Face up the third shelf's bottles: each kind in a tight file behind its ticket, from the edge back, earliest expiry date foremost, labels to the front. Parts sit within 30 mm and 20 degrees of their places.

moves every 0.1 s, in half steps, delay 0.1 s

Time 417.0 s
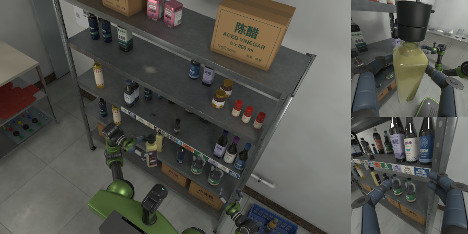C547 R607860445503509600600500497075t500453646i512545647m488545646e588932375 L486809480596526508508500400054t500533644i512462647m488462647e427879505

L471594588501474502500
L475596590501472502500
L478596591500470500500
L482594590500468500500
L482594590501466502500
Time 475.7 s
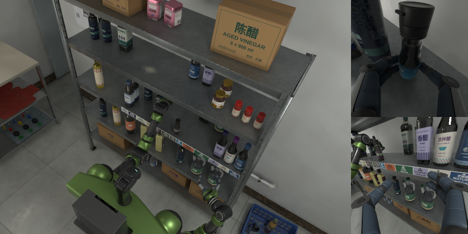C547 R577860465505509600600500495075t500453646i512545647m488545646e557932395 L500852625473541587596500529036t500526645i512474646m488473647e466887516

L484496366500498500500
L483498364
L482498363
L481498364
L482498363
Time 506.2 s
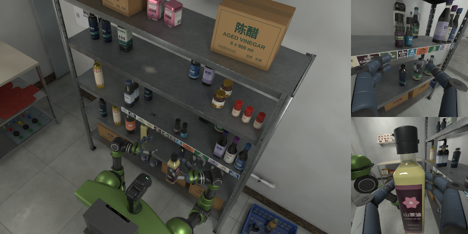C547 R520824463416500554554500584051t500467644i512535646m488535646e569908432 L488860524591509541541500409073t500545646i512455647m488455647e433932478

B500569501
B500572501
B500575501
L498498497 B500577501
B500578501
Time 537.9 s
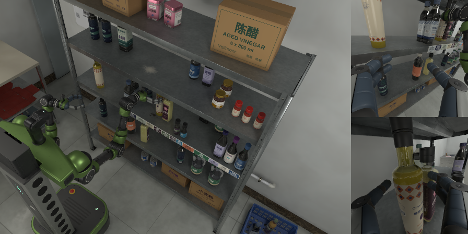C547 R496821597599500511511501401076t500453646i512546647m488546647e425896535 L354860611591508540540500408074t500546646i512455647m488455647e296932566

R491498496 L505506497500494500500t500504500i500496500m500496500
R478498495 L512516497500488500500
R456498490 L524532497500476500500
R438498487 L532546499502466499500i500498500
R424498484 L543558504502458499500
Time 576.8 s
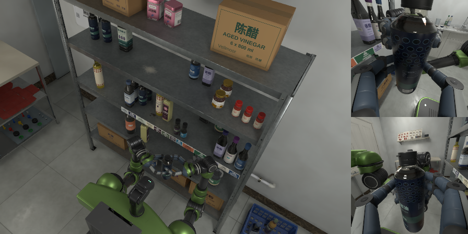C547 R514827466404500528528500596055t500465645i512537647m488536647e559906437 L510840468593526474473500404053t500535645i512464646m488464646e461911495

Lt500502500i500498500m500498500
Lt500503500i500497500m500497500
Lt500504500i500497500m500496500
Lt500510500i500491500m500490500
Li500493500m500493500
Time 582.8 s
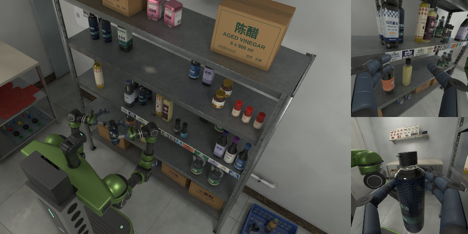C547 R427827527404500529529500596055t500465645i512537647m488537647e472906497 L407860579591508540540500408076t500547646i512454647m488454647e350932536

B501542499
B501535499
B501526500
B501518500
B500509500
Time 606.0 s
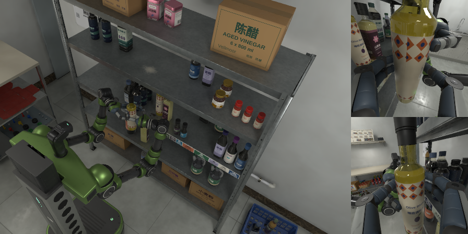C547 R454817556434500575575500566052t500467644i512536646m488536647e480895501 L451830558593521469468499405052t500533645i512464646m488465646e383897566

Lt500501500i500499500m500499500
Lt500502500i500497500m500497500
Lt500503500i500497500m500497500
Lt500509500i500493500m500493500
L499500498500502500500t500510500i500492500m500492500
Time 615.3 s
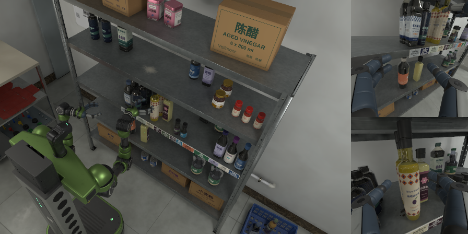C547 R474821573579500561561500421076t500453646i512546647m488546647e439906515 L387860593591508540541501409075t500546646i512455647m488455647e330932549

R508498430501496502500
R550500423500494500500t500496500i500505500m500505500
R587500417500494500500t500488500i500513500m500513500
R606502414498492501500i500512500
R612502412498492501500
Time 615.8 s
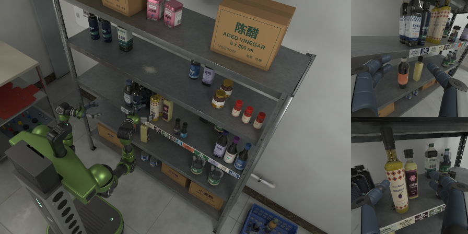C547 R484821557577500564564500423095t500444646i512555647m488555647e453907510 L387860593591508540540501409075t500546646i512455647m488455647e330932549

R614500411500492500500
R614502411500492500500
R614502411500492500500
R614502411500490500500
R614502411500490500500
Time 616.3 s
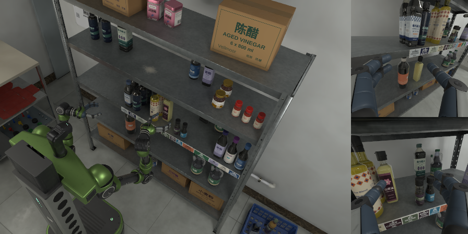C547 R506821541573500568568500427100t500441646i512558647m488558647e476907493 L387859593591508540540501409075t500546646i512455647m488455647e330932549

R614500411500490500500
R613500414500492500500
R613500414500492500500
R612502415500492500500
R612500415500492500500
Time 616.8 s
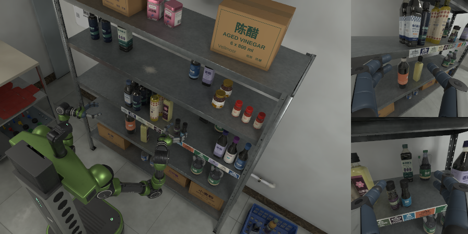C547 R530822523568500573573500432100t500441646i512558647m488558647e493907468 L388859593591508540540501409075t500546646i512455647m488455647e330932549

R607500423502492499500
R592500447502494499500
R576500480502496499500
R554498524500498500500
R537498555
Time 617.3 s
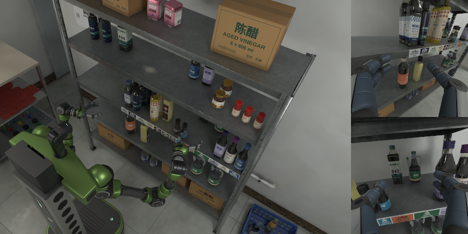C547 R552822512564500577577500436100t500441646i512558647m488558647e500903453 L388859593591508540541501409075t500546646i512455647m488455647e330932549

R525498577
R522498582500500500500
R520496583
R520498583
R522498582
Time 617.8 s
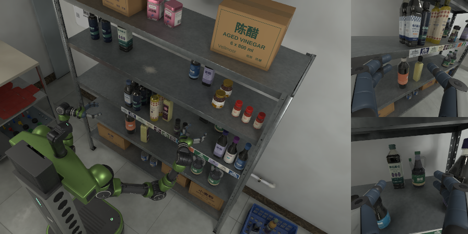C547 R557822527564500577577500436100t500441646i512558647m488558647e500900461 L388859593591508540541501409075t500546646i512455647m488455647e330932549

R522498582
R522498582
R522498582
R522498582
R522498582
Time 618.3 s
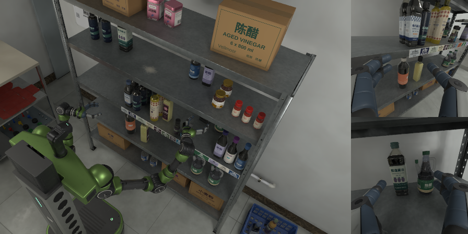C547 R563822547564500577577500436100t500441646i512558647m488558647e499895474 L388859593591508540541501409075t500546646i512455647m488455647e330932549

R520498580
R519498574
R513498559
R508498540
R505498521
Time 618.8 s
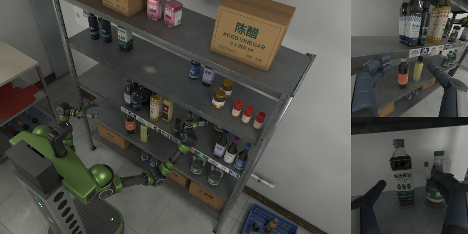C547 R567822561564500577577500436100t500441646i512558647m488558647e498890481 L388859593591508540541501409075t500546646i512455647m488455647e330932549

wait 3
R499498498
hold
R501498504
R502498513
R506498530
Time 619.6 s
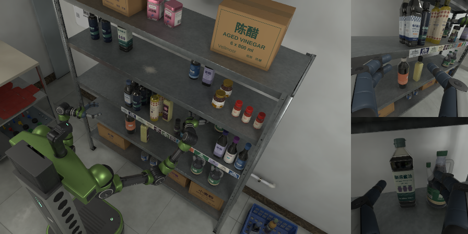C547 R568822563564500577577500436100t500441646i512558647m488558647e498889482 L388859593591508540541501409075t500546646i512455647m488455647e330932549

R511498545
R517496558
R521498563
R523498559
R525498548
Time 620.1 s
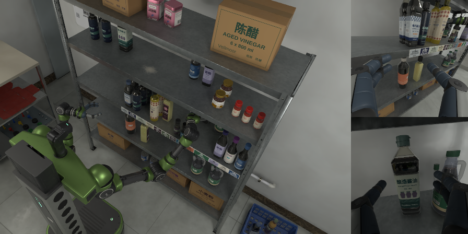C547 R571822573564500577577500436100t500441646i512558647m488558647e497884487 L388859593591508540541501409075t500546646i512455647m488455647e330932549

R525496541
R527498537
R528496534
R527498533
R521496527
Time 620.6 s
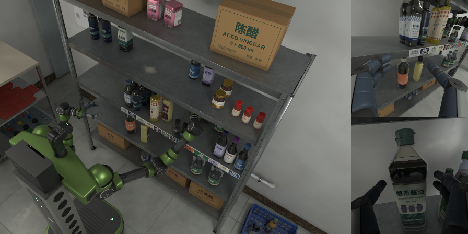C547 R577822583564500577577500436100t500441646i512558647m488558647e498876491 L388859593591508540541501409075t500546646i512455647m488455647e330932549

R516498520
R509498513
hold
hold
hold
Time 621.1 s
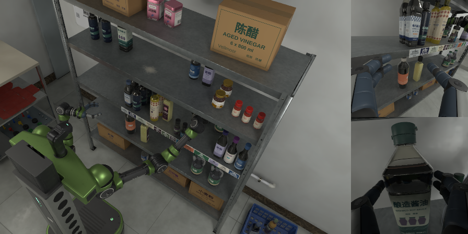C547 R580822588564500577577500436100t500441646i512558647m488558647e499870493 L388859593591508540541501409075t500546646i512455647m488455647e330932549

Rt500504500i500495500m500495500
hold
Rt500504500
Rt500504500i500495500m500495500
Rt500504500i500495500m500495500
Rt500504500i500495500m500495500
Rt500504500i500495500m500495500
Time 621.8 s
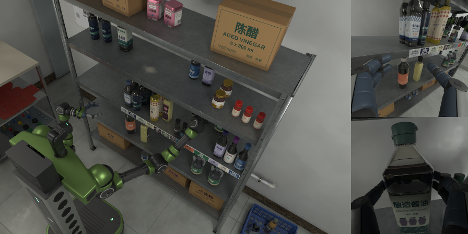C547 R580822588564500577577500436088t500446646i512551647m488551647e499870493 L388859593591508540541501409075t500546646i512455647m488455647e330932549

Rt500504500i500495500m500495500
Rt500504500i500495500m500495500
Rt500505500i500495500m500495500
Rt500505500i500495500m500495500
Rt500505500i500495500m500495500
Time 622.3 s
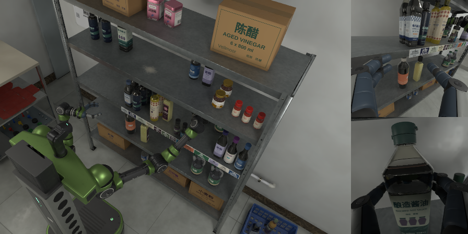C547 R580822588564500577577500436075t500452646i512545647m488545647e499870493 L388859593591508540541501409075t500546646i512455647m488455647e330932549

Rt500505500i500501500m500499500
Rt500507500i500495500m500495500
Rt500522496i500482498m500483498
Rt500536490i500470494m500471494
R498496497t500539488i500467493m500468493
R498490497t500539487i500465492m500466492
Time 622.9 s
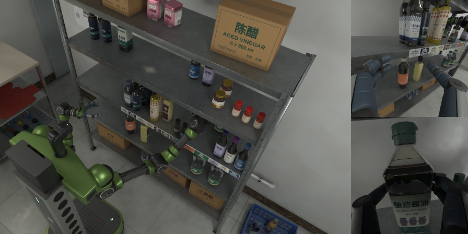C547 R580822588564500577577500436066t500459645i512542647m488541647e499870493 L388859593591508540541501409075t500546646i512455647m488455647e330932549

R498484497m500466492
R498474497
R497466495t500537488
R495462496
R492466496
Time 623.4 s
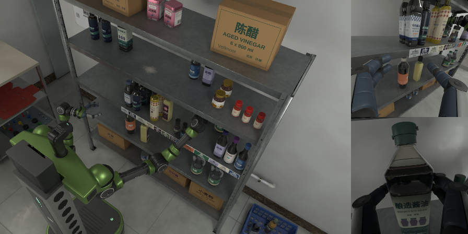C547 R581821588564501577577500436063t500460644i512541647m488541646e499868493 L388860593591508540541501409075t500546646i512455647m488455647e330932549

R493476497
R495484496
hold
hold
hold
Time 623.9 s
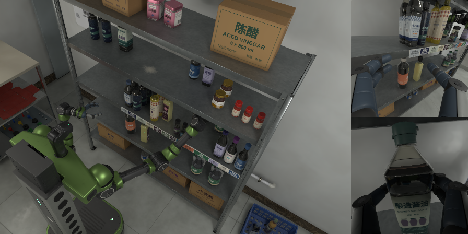C547 R581818588564501577577500436063t500460644i512541646m488541646e499866493 L388859593591508540541501409075t500546646i512455647m488455647e330932549

hold
hold
R492490498
R490488499
hold
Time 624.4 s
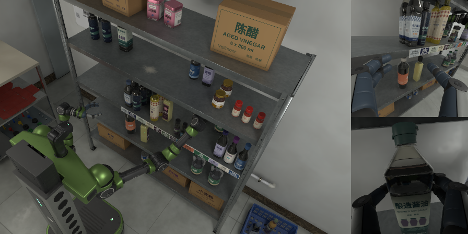C547 R581818588564500577577500436063t500460644i512541647m488541646e499866493 L388859593591508540541501409075t500546646i512455647m488455647e330932549

hold
hold
hold
R488492489
R481492479
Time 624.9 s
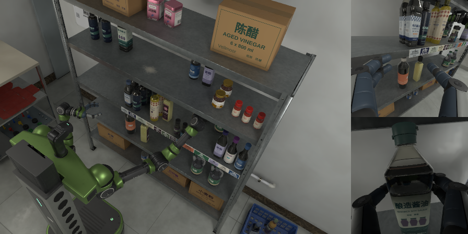C547 R580817588564500577577500436063t500460644i512541647m488541646e499867493 L388860593591508540541501409075t500546646i512455647m488455647e330932549

R467492462
R455492448
R449490431
R446492416
R450492397
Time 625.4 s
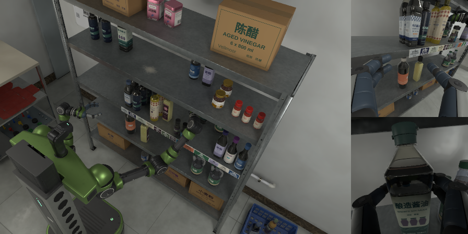C547 R574817580564500577577500436063t500460644i512541646m488541646e498875491 L388860593591508540541501409075t500546646i512455647m488455647e330932549

R454492382
R458492369
R459492364
R458494362
R458494362
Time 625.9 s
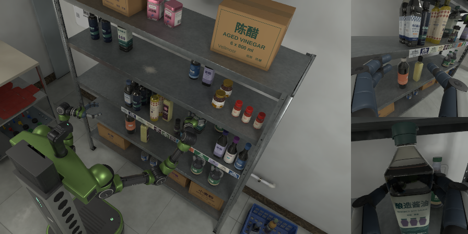C547 R564817556564500577577500436063t500460644i512541647m488541646e500888480 L388859593591508540540501409075t500546646i512455647m488455647e330932549

R459494364
R460492363
R460494363
R458494367
R448494388
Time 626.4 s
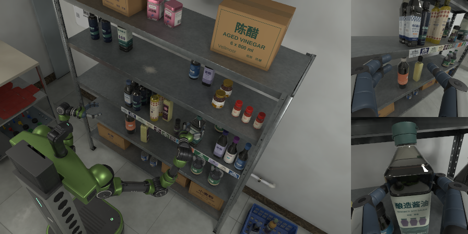C547 R556817527564500577577500436063t500460644i512541647m488541646e502896463 L388859593591508540541501409075t500546646i512455647m488455647e330932549

R436494420
R419494473
R402494520500498500500
R391492557502496499500
R384494571
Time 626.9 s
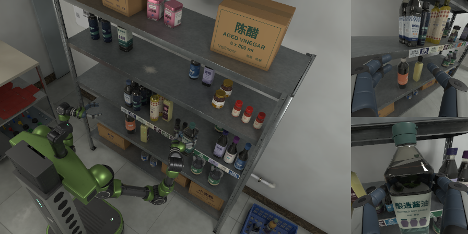C547 R542817513564500577577500436063t500461644i512541647m488541646e501900455 L388859593591508540541501409075t500546646i512455647m488455647e330932549

R382494575502496499500
R380494576500496500500
R380494576500494500500
R381494578 L496498498
R381494578500494500500
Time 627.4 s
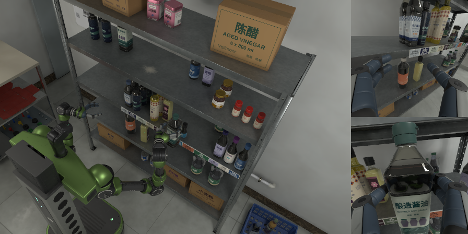C547 R516817531562500579579500438063t500460644i512541647m488541646e492903477 L388859593591508541541501409075t500546646i512455647m488455647e330932549

R380492576
R380492576500496500500
R380492576502496499500
R380494576502494499500
R380494576
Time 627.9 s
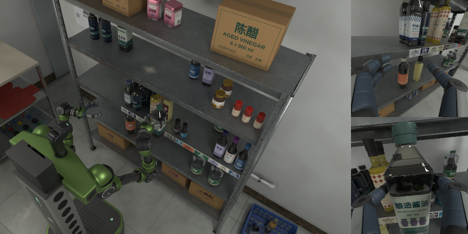C547 R493817546560500580580500440063t500461644i512541647m488541646e479902496 L388859593591508541541501409075t500546646i512455647m488455647e330932549

R382494575500496500500
R382494575500496500500
R385494573500496500500
R393494567500496500500
R415494553
